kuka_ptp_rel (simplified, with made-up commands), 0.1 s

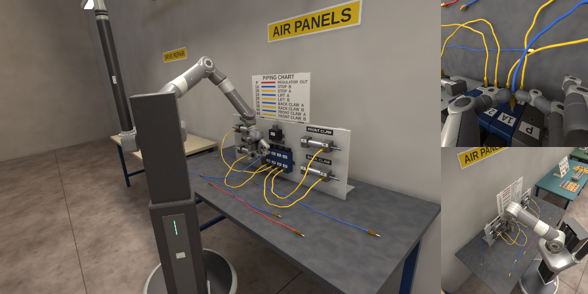R joints 43 60 -30 101 -6 29 -98, 167 -548 151, -38 -19 -91, 78 46 -42, 5, tips 0 -17 158, 30 100 175, 0 11 160, -30 94 176. Torso joints 985. Base. Camera -1201 -196 701, 95 -7 -31, -10 -99 -10

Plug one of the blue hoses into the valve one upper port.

PTP_REL {A1 0.08, A2 0.07, A3 0.02, A4 -0.35, A5 -0.10, A6 0.30, A7 -0.09}
GRIP(0.0)
